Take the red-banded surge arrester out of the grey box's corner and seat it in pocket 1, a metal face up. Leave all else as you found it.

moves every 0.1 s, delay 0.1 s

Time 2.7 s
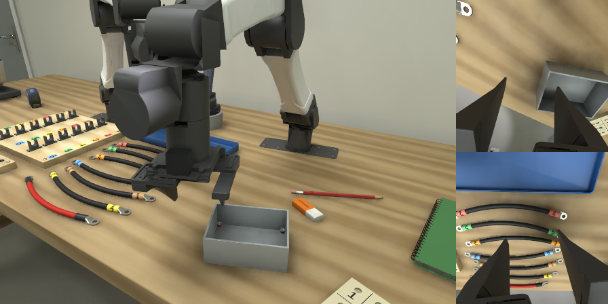C524 R462563421502600502593499462075 L487572357504600498598495481075

L490512501
L489512500
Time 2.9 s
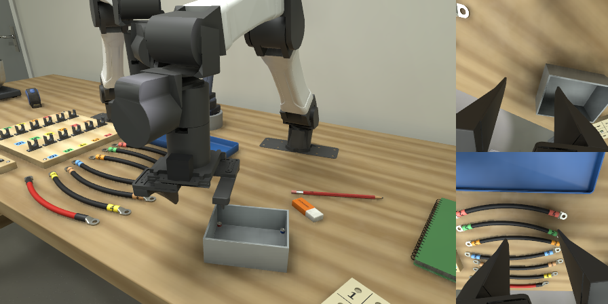C524 R462563421502600502593499462075 L488575358505600499598495481075

L488509498
L489504496
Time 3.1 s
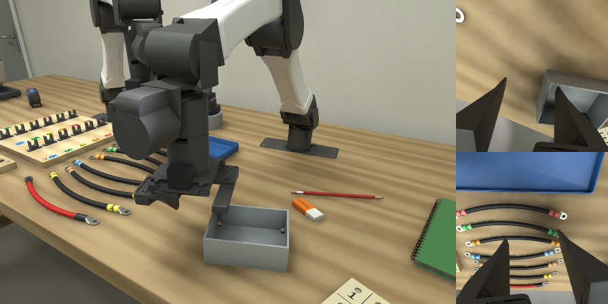C524 R462563421502600502593499462075 L487579359505600500598495481075

L490498494
hold
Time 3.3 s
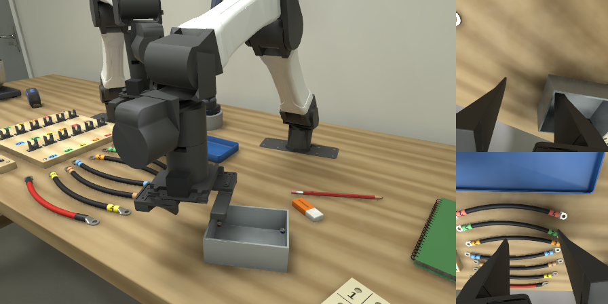C524 R462563421502600502593499462075 L487581359505600500598495481075

hold
hold
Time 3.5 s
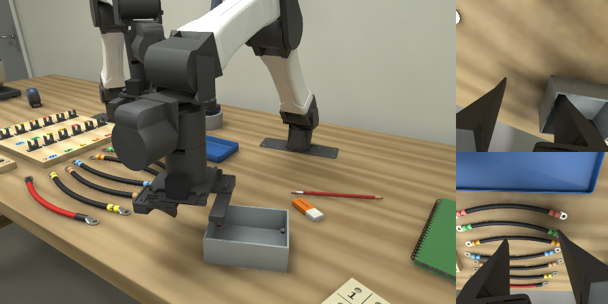C524 R462563421502600502593499462075 L486582359505600498598495480075

hold
hold
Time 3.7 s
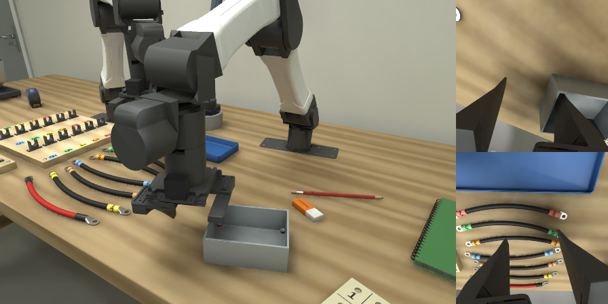C524 R462563421502600502593499462075 L486582358504600498598496481075

L496497503499498501500
L497503508502498499500
L498511510504497497500
L500519511506496496500
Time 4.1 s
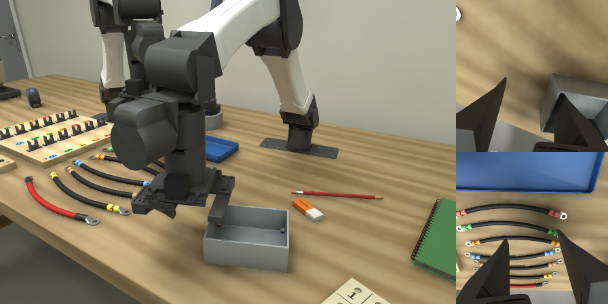C524 R462563421502600502593499462075 L485582358504600498598496481075

L501523511507497495500
L503526511507497495500
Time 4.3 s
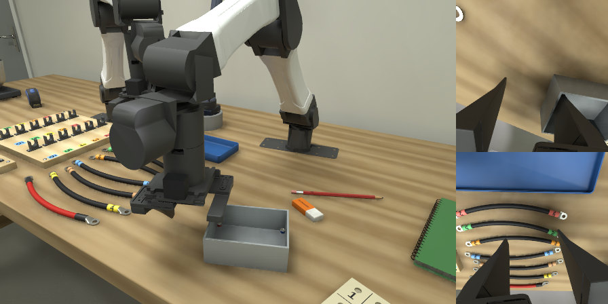C524 R462563421502600502593499462075 L485582359504600498598495482075

L503524510507498495500
hold
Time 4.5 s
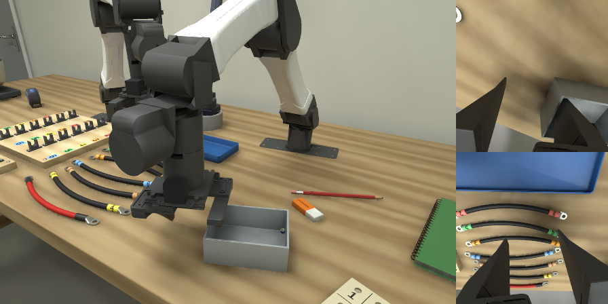C524 R462563421502600502593499462075 L485584359506600500598494483075

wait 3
L506510500502500498500
L509504493499501499500
L513506491500501498500
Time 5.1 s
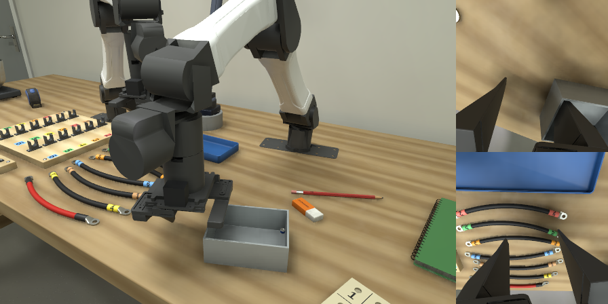C524 R462563421502600502593499462075 L485585359506600500598494483075

L514509492502502497500
L515508492
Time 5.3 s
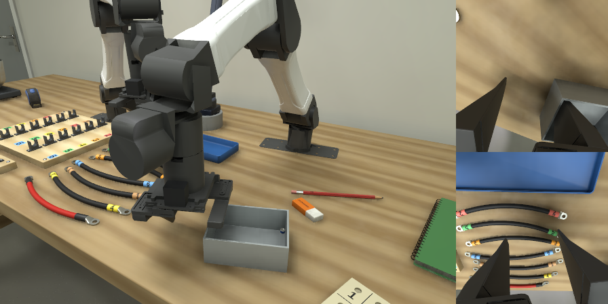C524 R462563421502600502593499462075 L486584359506600500598494483075

L514505492502501498500
L505492496500500500500
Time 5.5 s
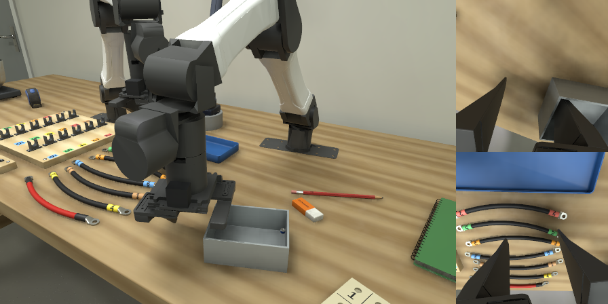C524 R462563421502600502593499462075 L487584358506600500598494483075

L494479502498500502500
L488479510500501502500
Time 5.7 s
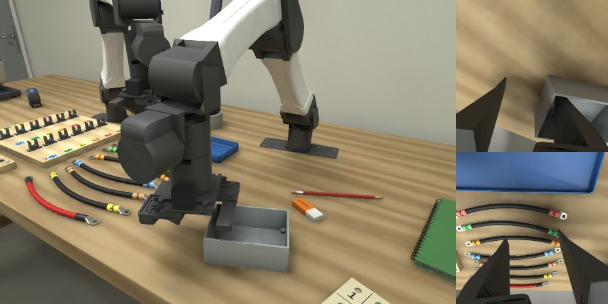C524 R462563421502600502593499462075 L488584357506600501598494484075

L486485516502501502500
L485501514503501501500
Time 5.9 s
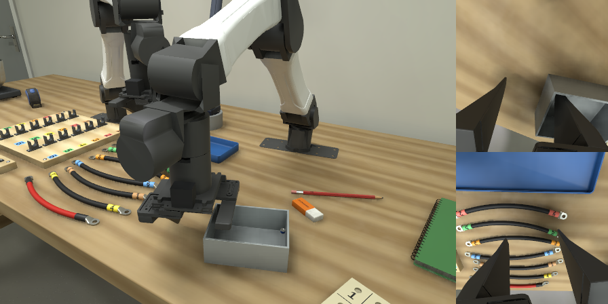C524 R462563421502600502593499462075 L487583358506600501598494483075

L486516509
L490521504
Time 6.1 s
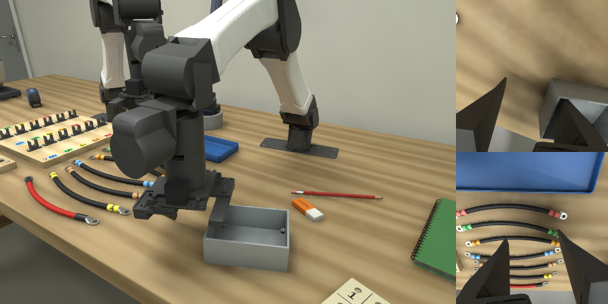C524 R462563421502600502593499462075 L485583360506600501598494481075

L493522502
L495522502
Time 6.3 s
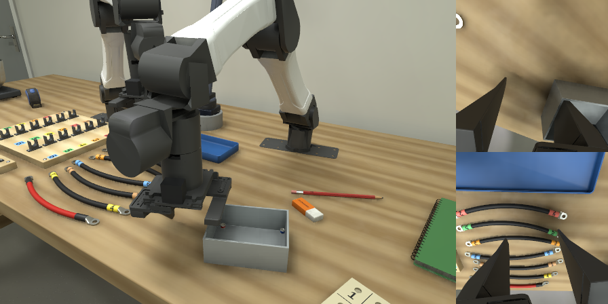C524 R462563421502600502593499462075 L485584360506600501598495481075

hold
hold
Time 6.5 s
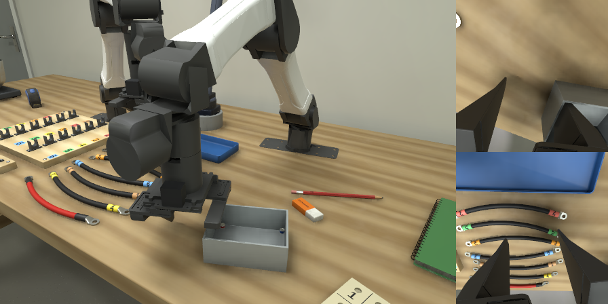C524 R462563421502600502593499462075 L484585360506600501598495481075

hold
L496514503
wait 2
L506505500501500498500
L515497497500501496500
L521493497500505495500
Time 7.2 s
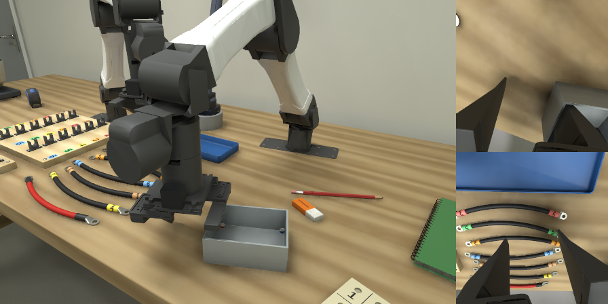C524 R462563421502600502593499462075 L485586360506600501598495481075

L524491498499510495500
L522491498498520496500
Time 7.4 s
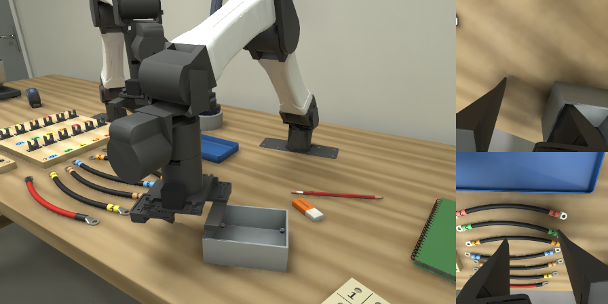C524 R462563421502600502593499462075 L486585359507600501598494480075

L519492500497531497500
L518492501497542499500
